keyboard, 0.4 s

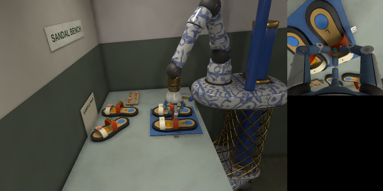R 118 552 854, 0 100 0, -88 0 -48, 24, tips 0 -20 132, 17 10 132, -17 10 132. Base. Camera 638, -4 44 90, 100 9 0

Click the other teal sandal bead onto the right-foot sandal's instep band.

> a19 r15 w28 q2
